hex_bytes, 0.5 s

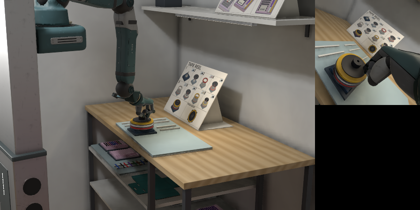R -49 593 2103, 8 96 27, 71 -25 66, 0, tips 21 44 80, 16 53 126, 6 44 74. Camera 675, 0 24 97, 100 0 0

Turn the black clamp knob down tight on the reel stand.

8027C27F3800800800FFF8008008007FF7D77EF800800800
